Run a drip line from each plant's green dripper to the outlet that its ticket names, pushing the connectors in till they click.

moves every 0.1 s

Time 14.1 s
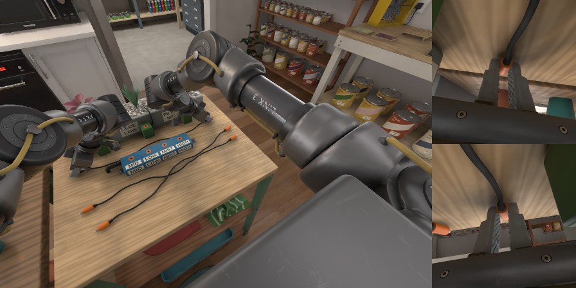C549 R489632401549576543434500575012e496545343 L376632330439576477534500406012e420553291

R493470494502501503500 L504478502502500500500
R485458488507504513500 L507467502509499501500
R479458482512508523500 L510463501518497501500
R473463476514512533500 L514462502527495498500e462437477
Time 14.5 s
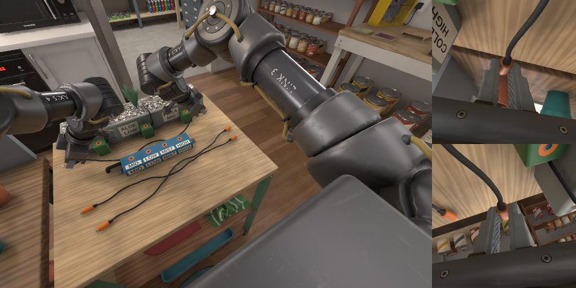C549 R482616396535579550443476578012e503529344 L380618331438578490536517408012e414538289

R471472473513515539500 L516467501532493495500e461441471
R468477472509517542500 L521472501534492491500e461453469
R466480472505518543500 L525477504534491487500e463467470
R463484471501518544500 L529484508533490484500
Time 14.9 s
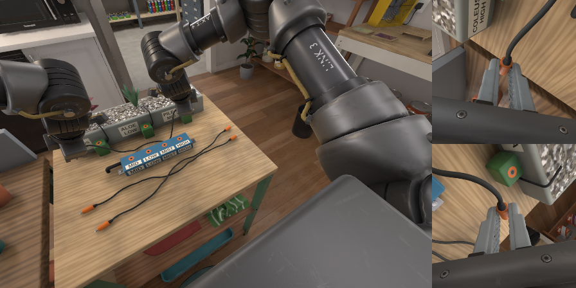C549 R469606384498583556488444582012e520518348 L389607333449583523551551431012e398518277

R462487472497517544500 L531490511531489481500
R462492474493515544500 L533497514529490479500
R462496476489513544500 L532500516527491477500e467516485
R461500477483511543500 L530503516525492474500
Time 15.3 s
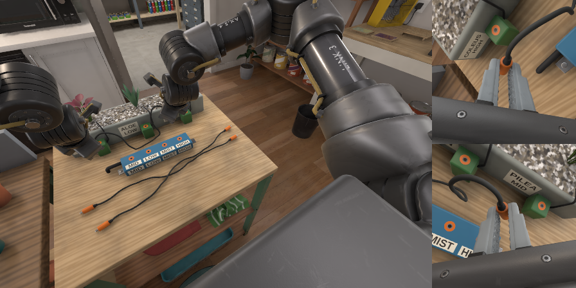C549 R453603373459576551537463585012e533522353 L402605339469580551576553462012e386519269

R459502479480508539500 L528503515523493472500
R453505484483505529500 L527503514520495469500
R449510491488503518500 L527503514516496468500
R456517507494501508500e477525501 L529505515512498467500
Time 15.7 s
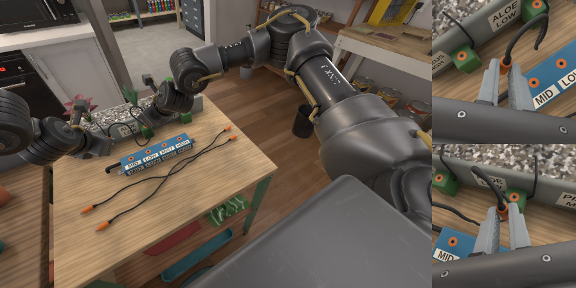C549 R433605367436566539551499586012e537537358 L414606345498571570595522480012e371532261

R470523522e483522500 L534508516509499470500
R484523526e490518500 L539512514505500481500
R492520521 L542516510502501492500
R497512512500500500500 L536519504
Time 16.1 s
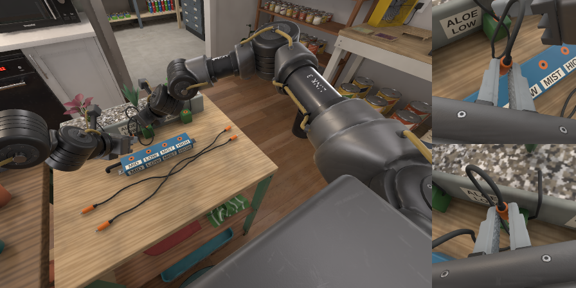C549 R427613376435566539551500586012e531545358 L430611350514565574598500481012e369545262

L526521499
L515520496500500500500e509513511
L509517496e506509505
L503510498
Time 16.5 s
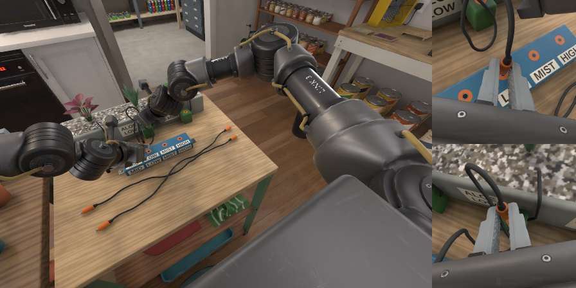C549 R427613377435566539551500586012e531546358 L436619349514565574598500481012e373551268

hold
L500500500
hold
R501500500
R503499502 L501499500
R505497503 L502498501501500500500
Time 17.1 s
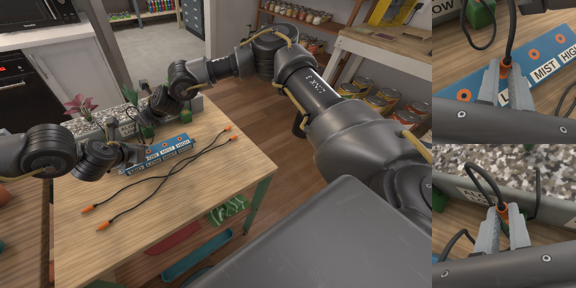C549 R427613377435566539551500586012e531546358 L436619349514565574598500481012e374551268

R504497502
hold
hold
hold
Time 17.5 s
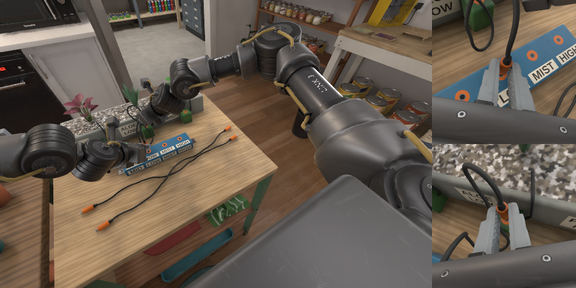C549 R428613377435566539551500586012e532545358 L436619349514565575598501481012e374551268

R500502500 L500502500
R500506499 L501505499
R500508499 L501507499
R499508500 L500508500
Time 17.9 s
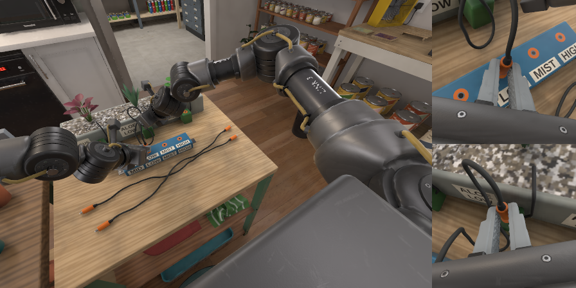C549 R428615377435566539551500586012e532547358 L436621349514565575598501481012e374553268

R500508500 L500508500
R500508500 L500508500
R501509500 L500510500
R501511500 L500512500
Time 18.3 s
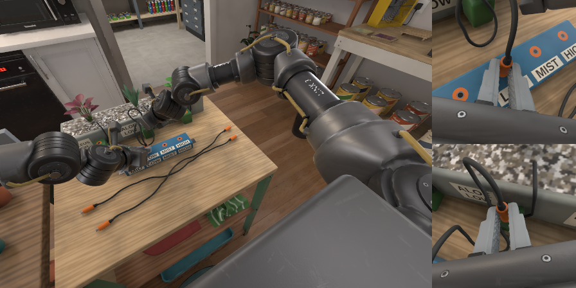C548 R428617378435565539551499586012e532549359 L436622350514563576598501482012e373555268

R501513500 L500514500
R501514500 L500515500
R501514500 L500514500
R501516500 L500515500
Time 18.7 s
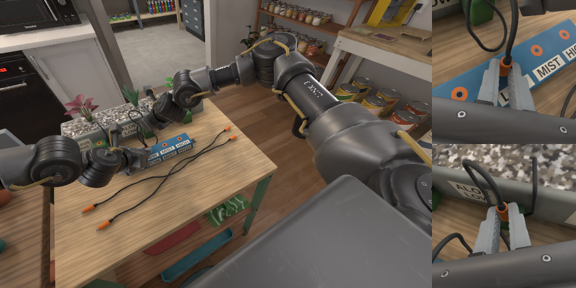C548 R427618378434564540552500586012e532551360 L436624350514562577598501482012e373557268

R500518500 L500517500
R500520500 L500518500
R498504504499500500500 L498503503499500500500
hold
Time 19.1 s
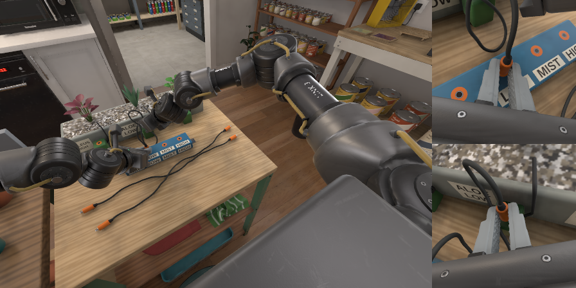C548 R428618378433563540551500586012e532551359 L436623350514562577598501482012e372558267

hold
R499503503 L499503503
L499503503500500500500
hold
